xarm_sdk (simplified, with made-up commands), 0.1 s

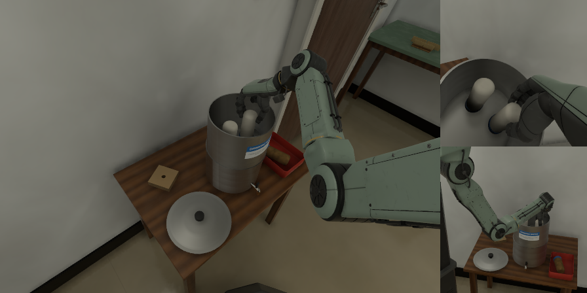R 669 -38 911, 0 0 -100, 83 57 0, 39, tips 13 27 148, 32 84 150, 8 87 150, -13 51 68. Base. Camera 101 247 1434, 64 -21 -74, -23 -97 7
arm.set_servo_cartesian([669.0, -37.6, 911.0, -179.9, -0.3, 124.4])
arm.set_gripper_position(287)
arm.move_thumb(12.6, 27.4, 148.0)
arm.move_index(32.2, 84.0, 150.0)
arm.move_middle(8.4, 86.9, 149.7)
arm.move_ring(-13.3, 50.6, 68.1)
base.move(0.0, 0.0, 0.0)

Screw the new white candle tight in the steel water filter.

arm.set_servo_cartesian([670.4, -39.7, 912.0, -180.0, -0.1, 113.6])
arm.set_gripper_position(166)
arm.move_thumb(27.7, 65.4, 135.0)
arm.move_index(29.0, 64.5, 144.0)
arm.move_middle(7.8, 67.4, 142.6)
arm.move_ring(-13.3, 51.1, 67.5)
